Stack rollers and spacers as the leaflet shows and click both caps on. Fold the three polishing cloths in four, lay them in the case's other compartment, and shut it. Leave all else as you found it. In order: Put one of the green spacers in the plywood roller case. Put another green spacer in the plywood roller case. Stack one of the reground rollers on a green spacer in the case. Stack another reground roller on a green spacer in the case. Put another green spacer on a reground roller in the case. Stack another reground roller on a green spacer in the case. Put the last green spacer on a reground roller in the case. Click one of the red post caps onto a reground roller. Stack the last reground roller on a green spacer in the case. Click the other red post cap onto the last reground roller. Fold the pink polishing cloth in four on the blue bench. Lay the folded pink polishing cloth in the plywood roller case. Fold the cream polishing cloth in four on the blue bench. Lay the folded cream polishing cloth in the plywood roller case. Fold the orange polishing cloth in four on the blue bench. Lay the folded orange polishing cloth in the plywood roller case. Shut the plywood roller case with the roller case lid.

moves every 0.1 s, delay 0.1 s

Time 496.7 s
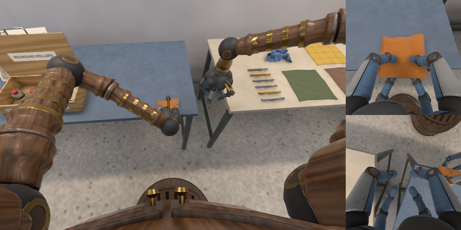C559 R553662378500600500411500546055t500463679i537500679m500537679r463500679e631541329 L493695368497574567568453556051t500536679i535500679m500465679r466500679e410590345

L499498498t500495500i495500500m500505500r504500500
L500498498t500495500i495500500m500505500r505500500
L500498498t500495500i495500500m500505500r505500500
L499498497t500496498i495500498m500505498r505500498
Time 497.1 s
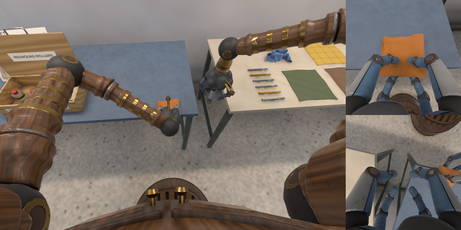C559 R553662378500600500411500546055t500463679i537500679m500537679r463500679e631541329 L493694367497574567568453556040t500530679i529500679m500470679r471500679e410590345

L499498497t500490495i486500493m500514493r514500493
L499498498t500496500i496500500m500504500r504500500e501497501
L499498499t500499502e502497501
L499498499t500501503i502500504m500498504r498500504
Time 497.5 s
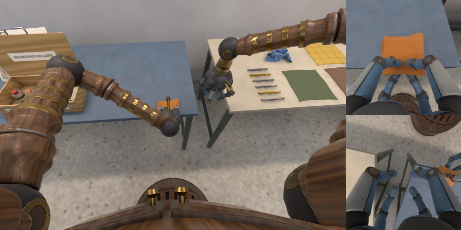C559 R553662378500600500411500546055t500463679i537500679m500537679r463500679e631541329 L493694367497574567568453556021t500521676i519500675m500480675r481500675e410589346

L500498498t500497501i498500501m500502501r502500501
L500497498t500495500i496500500m500504500r505500500
Lt500495500i495500500m500505500r505500500
L499498499t500495500i495500500m500505500r505500500
